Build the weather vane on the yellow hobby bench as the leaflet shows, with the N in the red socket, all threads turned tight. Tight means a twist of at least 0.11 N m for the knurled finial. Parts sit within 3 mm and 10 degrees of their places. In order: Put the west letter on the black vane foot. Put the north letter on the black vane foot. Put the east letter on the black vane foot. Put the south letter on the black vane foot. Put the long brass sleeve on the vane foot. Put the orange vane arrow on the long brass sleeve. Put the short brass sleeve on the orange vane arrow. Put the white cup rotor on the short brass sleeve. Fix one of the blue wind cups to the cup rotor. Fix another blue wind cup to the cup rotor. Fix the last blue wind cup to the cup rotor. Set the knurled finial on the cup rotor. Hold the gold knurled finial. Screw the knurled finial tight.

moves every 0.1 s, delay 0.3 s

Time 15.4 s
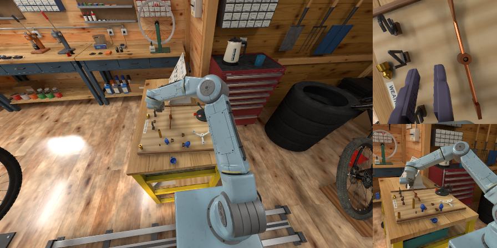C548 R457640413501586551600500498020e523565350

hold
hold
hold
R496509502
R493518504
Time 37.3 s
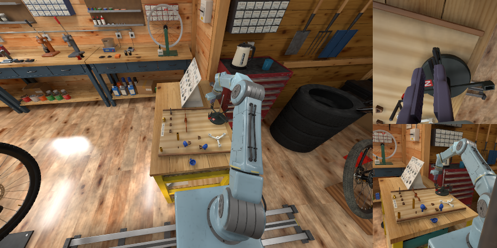C548 R550645439491598517587500549013e559568353

R451500488500504500500e473491496
R450501492500508500500e468495498
R451502495500511500500e463498499
R451503497500512500500e454500498
R451503499501512500500e448503497
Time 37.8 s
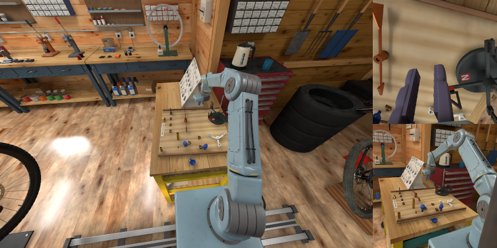C548 R526643430491598517589500546020e548559349

R450505502501512501500e445510497
R452507506500513501500e446518498
R452508509500513500500e447525500
R455512512501512500500e450533501
R460517515501510500500e455543504
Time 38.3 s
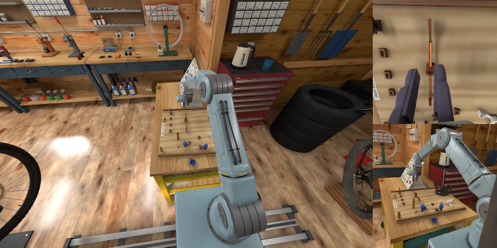C548 R499644429495598520597500526020e523560348

R468520515500507500500e466546506
R480520511e480537506
R491516506501501500500
R497508503
hold
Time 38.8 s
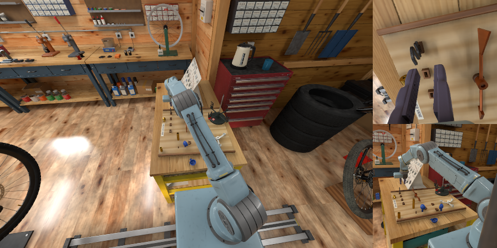C548 R477652436499598520600500506020e498580349

hold
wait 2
R501500500
R502500501
hold
hold
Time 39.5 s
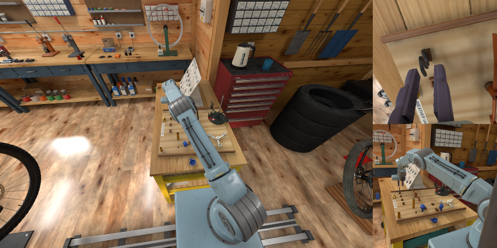C548 R474656437499598521600500505020e496586350

hold
R495506499
R490513499
R490517500e491516501
R493516502e492518502
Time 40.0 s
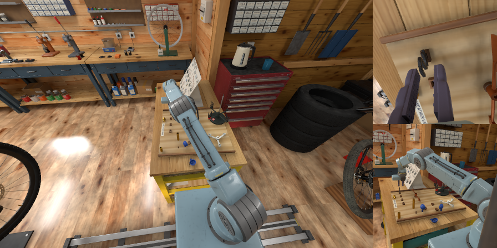C548 R474656438499598521600500505020e496586350

R495514502e495516502
R497510502
R498505501
R499501500
hold
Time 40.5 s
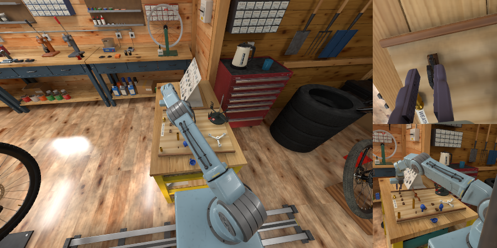C548 R470664438499598521600500505020e493594351

R500500500500500500480
R500500500
hold
hold
hold
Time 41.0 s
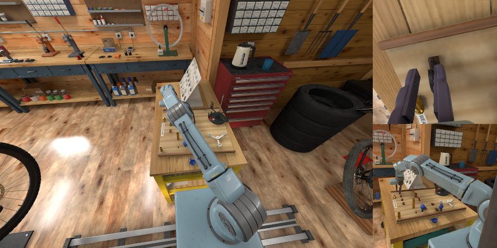C548 R470665438499598521600500505019e493595351

hold
hold
hold
R501488500
R503474499
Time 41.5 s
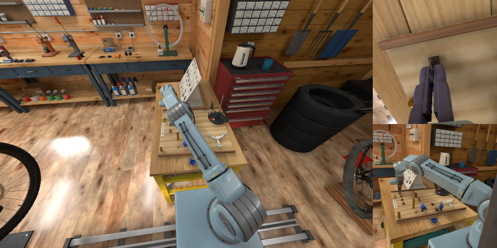C548 R470665438499598521600500505004e493595351

R508460497
R511454495499499500500
R511455493499492500500
R510463493500484500500
R507474494500476500500
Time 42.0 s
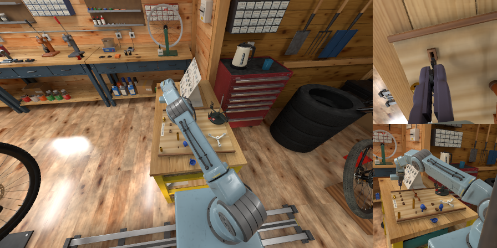C548 R472652437499598521600500505004e493588350

R504483496500471500500
R502489497500468500500
R501490497500468500500
R501491496500468500500
R501492496500468500500
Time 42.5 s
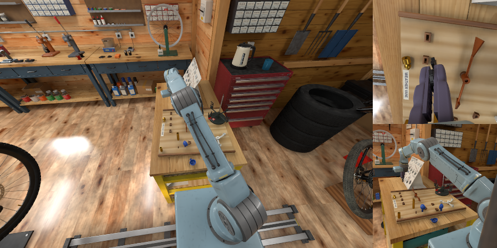C548 R476637434491598519590500543004e500573346

R502491496500468500500
R501491496500468500500
R501492496500467500500
R502492496500468500500
R502492495500468500500
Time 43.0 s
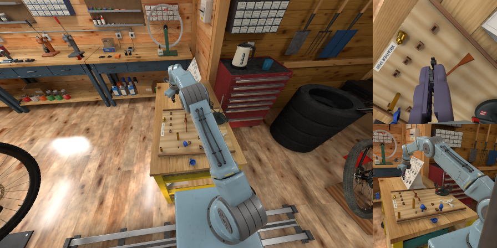C548 R477632432481598511549500587003e507570348

R502492495500468499500
R501493494500468499500
R502493494499468500500
R502492493499468500500
R501494493500468500500
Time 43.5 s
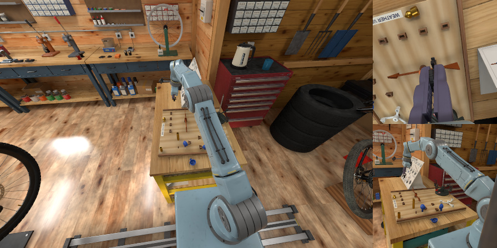C548 R477627430479598498491500600003e512573352

R500494493500469500500
R501495493500472500500
R500497495500479500500
R500498495500486500500
R500500498500493500500
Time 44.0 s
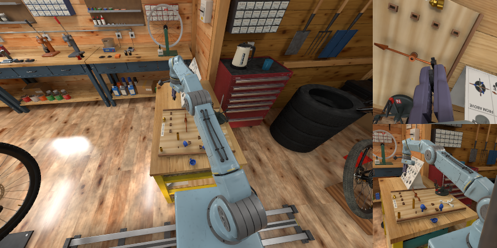C548 R478623426483598487437500578003e512581355

hold
hold
B500499500
B500495500
B500487500
B500478500
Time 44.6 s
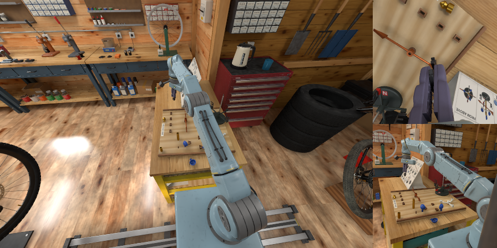C548 R478623425486598484424500565003e511583356

B500470500
B500462500
B500454500
B500447501
B500442501
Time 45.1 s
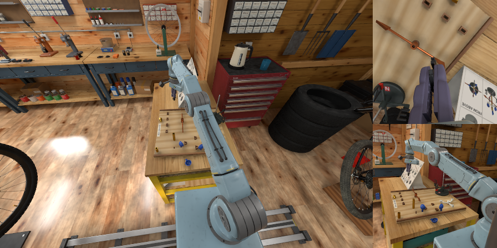C548 R478623425486598484424500565003e512583356

B500439500
B500436500
B500434500
B500432500
B500432501
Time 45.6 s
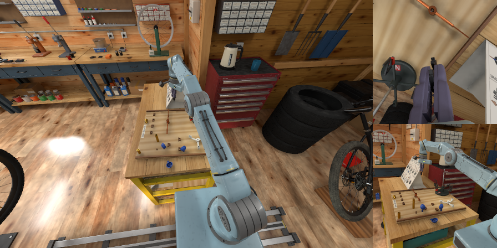C548 R478623425486598484424500565003e512583356

B500434501
B500438500
B500442500
B500448500
B500453500
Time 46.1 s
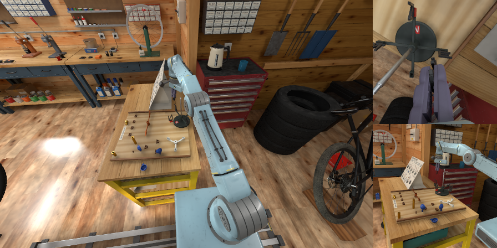C548 R478623425486598484424500565003e511583356

B500460500
B500467501
B500476501
B500485500
B500494500
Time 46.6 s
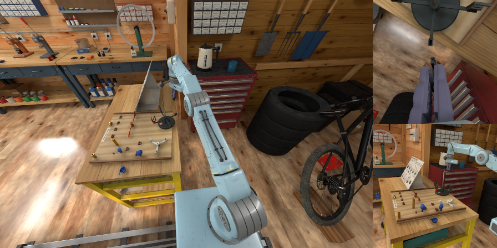C548 R478623425486598484424500565003e511583356

hold
hold
hold
hold
hold
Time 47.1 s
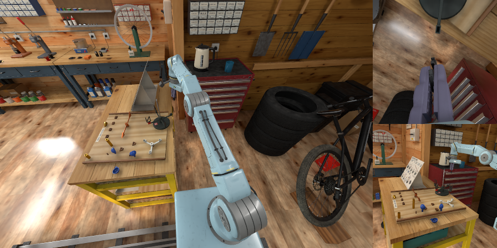C548 R478623425486598484424500565003e511583356

R498501493500494500500
R497503487500487500500
R496504486500479500500
R497506491500473500500
R498507494500470500500
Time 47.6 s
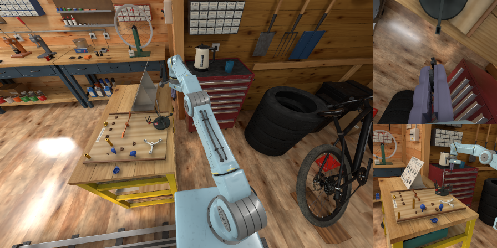C548 R478623424486598483422500563004e511581355

R499506494500469500500
R498508495500468499500
R498509496500468499500
R498508497500469500500
R499508498500469500500
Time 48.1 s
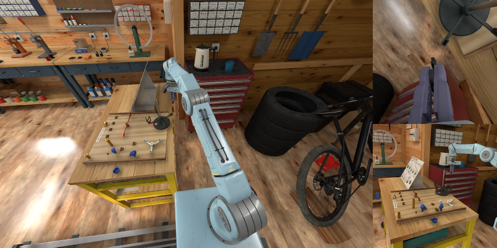C548 R477626419495598479402499518003e509578353

R499509499500469500500
R498509499500469500500
R498508499500469500500
R499508500500469499500
R499509500500469499500
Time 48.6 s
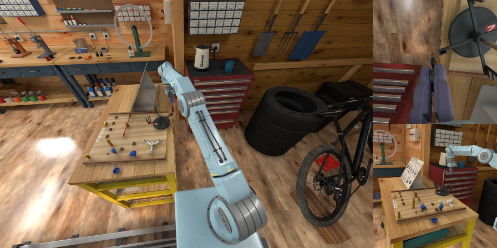C548 R476631417508598480408500460003e505581353

R499509500500468500500
R498509500501468500500
R498508501501469500500
R498508501500470500500
R499509501500469500500
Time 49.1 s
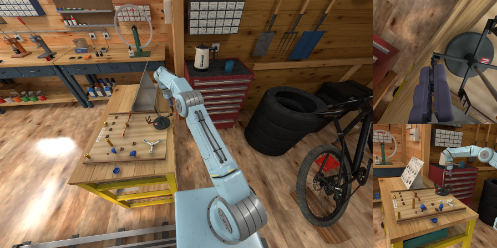C548 R475636417519597488447500415003e503578351

R499510500500469500500
R499509500500469500500
R499509501500470500500
R499510501500472500500
R499511501500478500500
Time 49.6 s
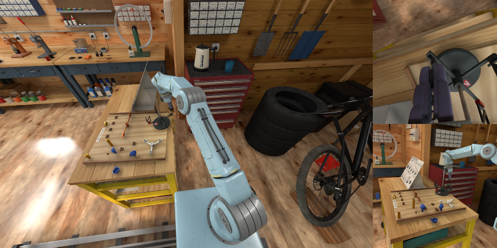C548 R474641417522597501503500400003e505573349

R500511500500486501500
R500507500500493501500
hold
hold
hold
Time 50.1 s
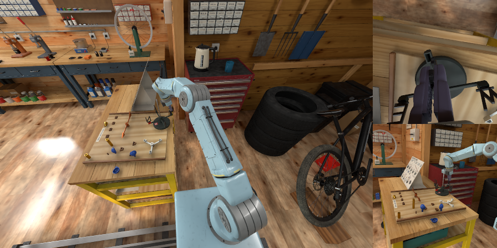C548 R474647417520598510547500411003e508570349

hold
hold
R499500500
hold
R499501500
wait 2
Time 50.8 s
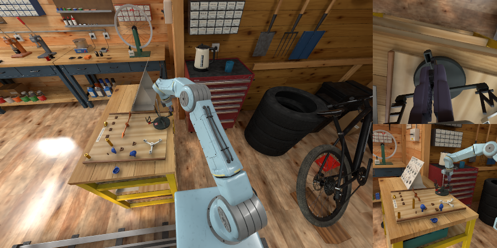C548 R474647417519598511548500412003e508570349

hold
R500500501
R501501503
R501502504500499501500
R501502505
R502502505500500501500
R501503504
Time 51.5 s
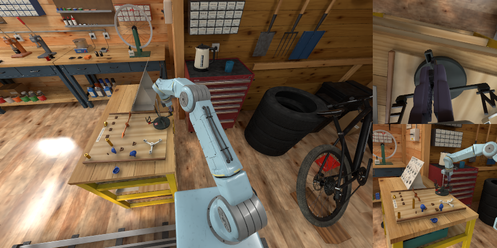C548 R474647418519598511548500412003e508571349

R501503502
R500503500
R500505500
R500506500
R500500500
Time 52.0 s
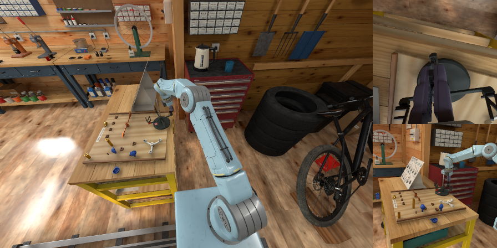C548 R474649420517598511549501413003e509572350

hold
hold
hold
hold
hold
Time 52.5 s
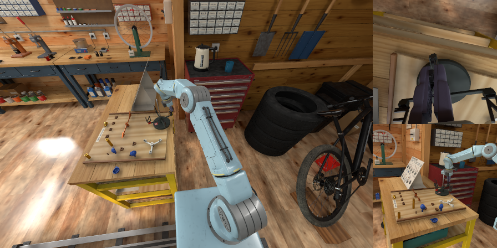C548 R474649420517598511549501413004e509573350

hold
R499501501
R498501501
R499502500
R500501498
hold
R501501498
R502501499
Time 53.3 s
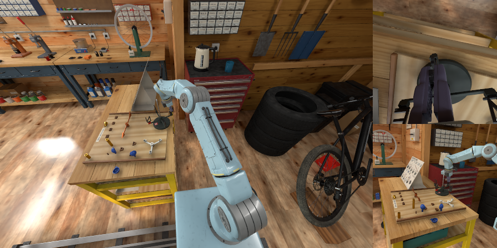C548 R474650420518598511549501413004e508573350

hold
R502501500
R501502501
R500502501
R499502500
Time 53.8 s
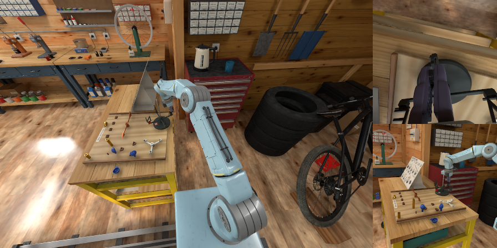C548 R474650420517598511549502413004e509573350

hold
R500501498
R500503498
R500505498
R500507498
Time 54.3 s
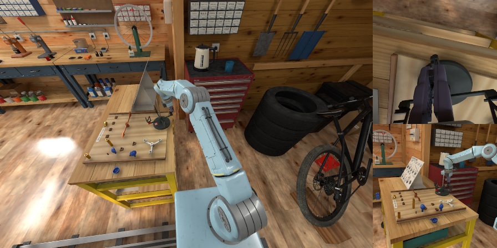C548 R474650421518598511549501413004e508574351

R500506498
hold
hold
R500500500500500500500
hold
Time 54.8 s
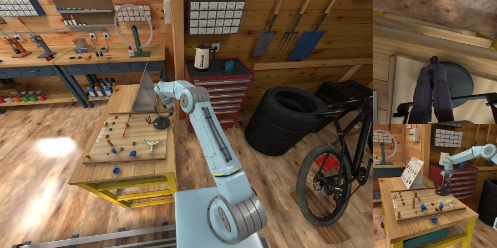C548 R474652420517598512549502413004e508574351

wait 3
R500500500500500500510
R500500500500500500507
hold
hold
R500500499
R501500497499500500500
R500494496
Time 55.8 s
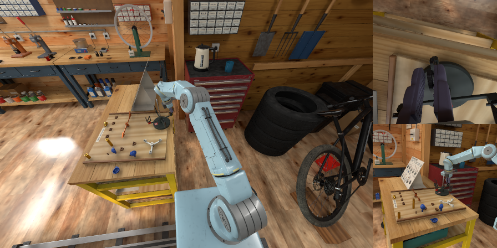C548 R474652420517598512549502413013e508574351

R498482496
R496469494
R495460490
R496455483500499500518
R497455475500496499500
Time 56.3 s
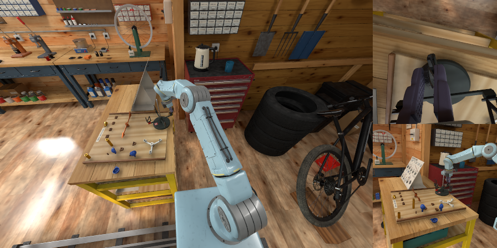C548 R474649419517598511549501413013e508572350

R497457470501492498500
R495461465502489497500
R492466462502486497500
R488469460502484497500
R485473459502483496500
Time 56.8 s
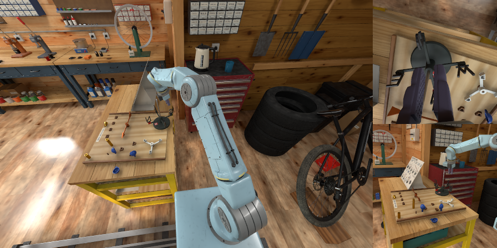C548 R471626409518598513554501416013e510555339

R482476457503483496500
R478480457503483497500
R475484458503484497500
R471488459504484497500
R467491459504483498500
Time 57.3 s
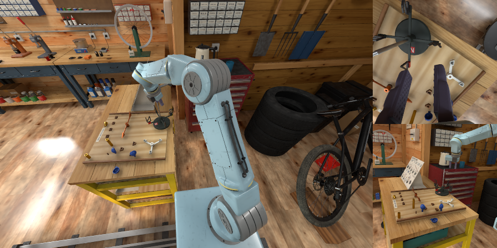C548 R464610387519595523577501436031e512537321

R465495461504483498500
R463499463504483498500
R460503467504484499500
R457507469504483499500
R456511473504483499500
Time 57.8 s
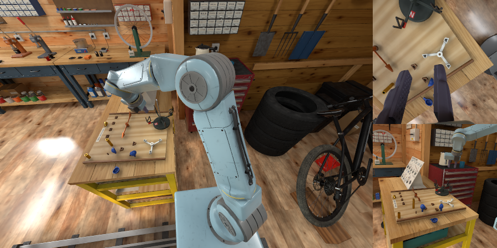C548 R448603364514592536593501463031e509531307

R455515477504483500500
R454519482504484500500
R453524487504483500500
R453528492505483500500e471524509
R456531498505483501500e472526511
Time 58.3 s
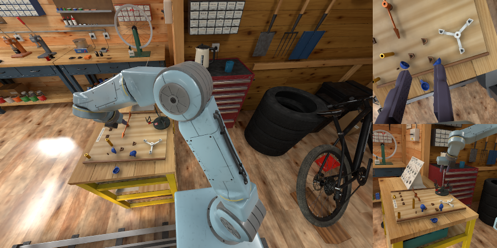C548 R425608348502589545600500494031e498534304

R459534505504483501500
R461536511504483502500
R465538516504483502500
R470539520504485502500
R475540524503488502500
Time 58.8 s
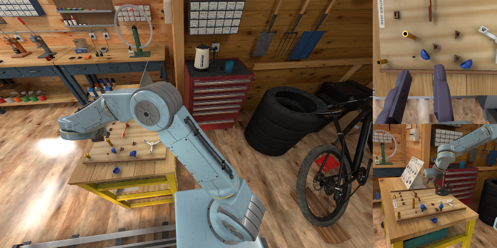C548 R401623345487585551597500525031e482547308

R479541526502491501500
R486535523502495501500
R492527516501498501500
R497517510
hold
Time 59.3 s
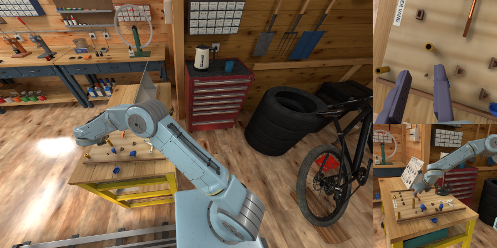C548 R385645356472582551588499548031e471566316

R500501502
hold
hold
R498509504
R496517507
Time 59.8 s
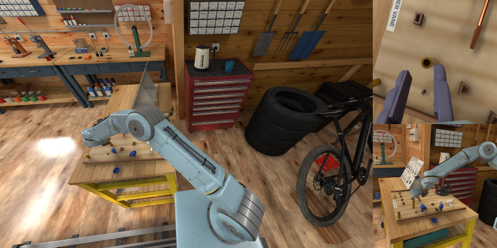C548 R383653360471581551587500550031e468573319

R494518507
R494511505
R496505503
R499502501
hold
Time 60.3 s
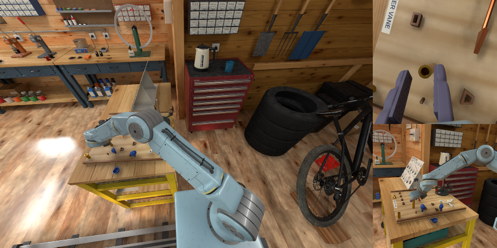C548 R381658362471581551587500550031e466578320

R500500500500500500469
hold
hold
hold
hold
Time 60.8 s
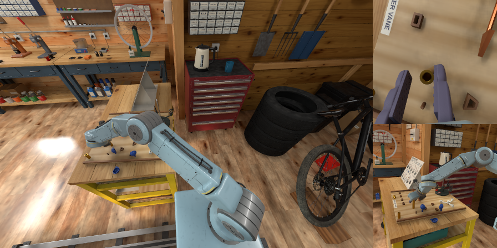C548 R380660363471581551587500550031e465580320

hold
hold
R500500500
hold
hold
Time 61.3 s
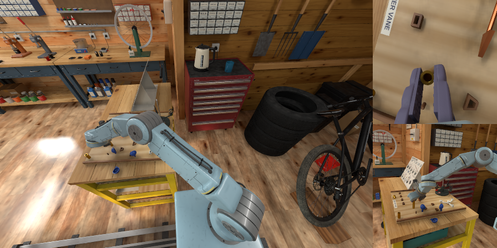C548 R380660363471581551587500550014e465580320

R500488500
R503476502
R513467507
R524465513500502500500e525471509
R532465518500504500500e528469510
R536468520500506500500
R537470521500507500500
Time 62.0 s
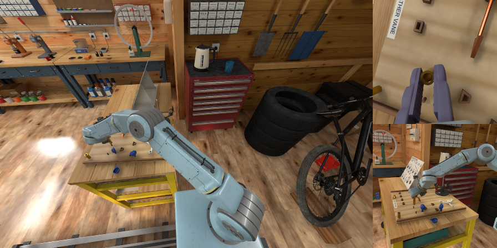C548 R382651365471581551587500550014e469574320

R538472522500507500500
R538473522500508500500
R538472522500508500500
R538472521500507499500
R539473522499508499500
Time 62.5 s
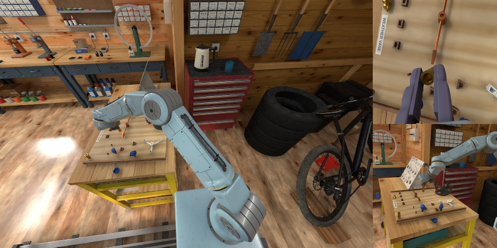C548 R401634375476581554591500541014e484558324

R539474522500508500500
R539475522500508500500
R540474523500508500500
R539475523500507500500
R539475523500507500500
